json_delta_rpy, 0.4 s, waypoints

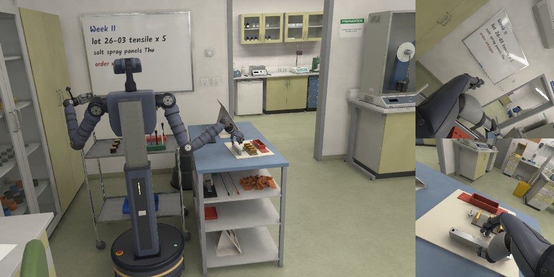R 112 -697 926, 33 2 -94, 4 -100 0, 30, tips 15 24 124, 24 69 125, 7 69 126, -10 40 66, -21 39 60. L 507 327 1280, 35 -93 8, -93 -35 4, 96, tips 15 12 123, 21 -106 124, 4 -106 125, -13 -107 122, -28 -104 102. Base. Camera -1978 -177 1661, 94 -14 -31, -16 -99 -4

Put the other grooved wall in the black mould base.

{"right": {"position": {"x": -1.5, "y": 0.1, "z": -9.1}, "rotation": {"roll": -0.3, "pitch": 0.5, "yaw": 0.0}, "grip": 0.32, "thumb": {"thumb_x": 0.1, "thumb_y": -0.9, "thumb_z": 0.3}, "index": {"index_x": -0.1, "index_y": -0.6, "index_z": -0.5}, "middle": {"middle_x": 0.7, "middle_y": 0.8, "middle_z": -0.6}, "ring": {"ring_x": -0.1, "ring_y": -0.3, "ring_z": -0.7}, "little": {"little_x": -0.6, "little_y": 0.0, "little_z": -0.4}}, "left": {"position": {"x": 0.7, "y": 0.2, "z": -0.3}}}
